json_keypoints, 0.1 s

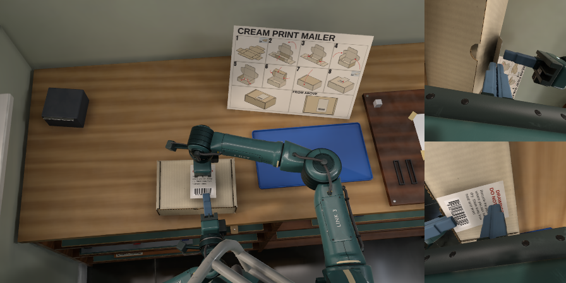R 477 48 118, 0 0 -100, 100 -6 0, 0. L 386 46 104, 98 1 -21, 21 -1 98, 0. Base. Camera 63 62 1298, 39 -4 -92, -10 -100 0
{"right": {"points": [477.2, 47.8, 238.3, 467.2, 48.3, 118.3, 487.1, 47.1, 118.3]}, "left": {"points": [268.2, 44.3, 128.5, 387.7, 45.5, 113.5, 383.4, 45.7, 93.5]}, "base": [0.0, 0.0, 0.000]}

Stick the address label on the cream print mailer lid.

{"right": {"points": [477.0, 48.9, 218.6, 467.4, 49.8, 98.6, 487.6, 48.7, 98.7]}, "left": {"points": [265.8, 44.3, 121.7, 385.9, 45.1, 109.9, 380.9, 45.4, 85.5]}, "base": [-0.1, 0.0, 0.000]}
